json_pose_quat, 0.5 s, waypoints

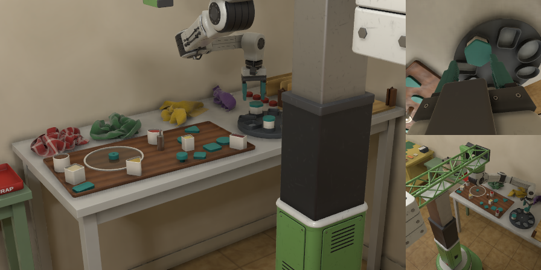R 730 -368 105, 0 0 -100, -45 -89 0, 63. Base. Camera -1069 923 810, 80 -47 -37, -51 -86 -3
{"arm": {"position": [0.730, -0.368, 0.105], "rotation": [0.000, -0.973, 0.231, -0.001], "gripper": 0.063}, "base": [0.000, 0.000, 0.000]}

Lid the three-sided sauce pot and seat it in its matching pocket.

{"arm": {"position": [0.751, -0.183, 0.072], "rotation": [-0.001, -0.987, 0.161, -0.001], "gripper": 0.066}}
